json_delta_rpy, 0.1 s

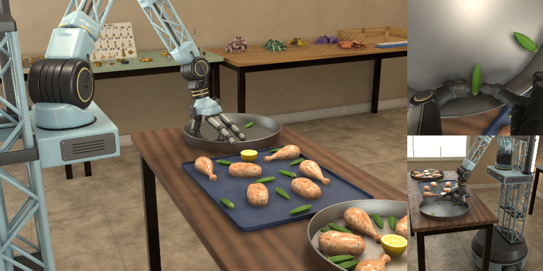R 578 206 13, 11 -20 -97, 46 -86 23, 20, tips 0 -23 157, 30 122 159, 0 21 160, -30 122 158. Base. Camera -92 -1344 604, 36 88 -31, 92 -39 -3

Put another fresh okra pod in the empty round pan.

{"arm": {"position": {"x": 0.0, "y": 0.1, "z": 3.9}}}
